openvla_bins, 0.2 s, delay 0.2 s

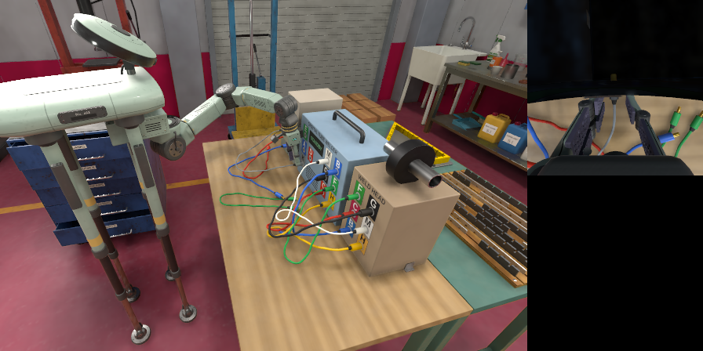R 139 -74 1211, 22 77 60, 24 56 -80, 35. Base. Camera 1549, 0 -82 -57

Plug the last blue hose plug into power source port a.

113 145 109 128 169 155 75 128 128 128
